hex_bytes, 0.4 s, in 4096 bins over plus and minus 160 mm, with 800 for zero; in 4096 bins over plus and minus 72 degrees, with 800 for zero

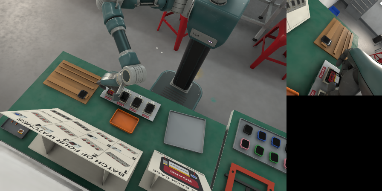R -79 791 446, 1 100 1, -90 1 44, 27, tips 16 18 107, 16 75 108, 6 44 74, -10 40 66, -22 39 59. Base. Camera 827, 8 87 48, 100 -9 0

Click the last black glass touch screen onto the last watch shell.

984B6B820800800800B89800800800800800800800800800800800800800800800800800800
